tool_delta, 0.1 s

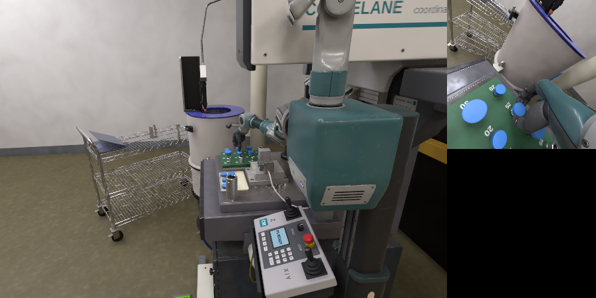R 71 545 1440, 0 100 0, -33 0 95, 25, tips 15 26 124, 24 65 126, 6 67 125, -10 41 60, -21 40 54. Base. Camera 610, -1 36 93, 100 3 0

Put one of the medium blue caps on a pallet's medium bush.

R500500500500500500502t500499500i501502500m500502500r500500500l500500500 B500500500
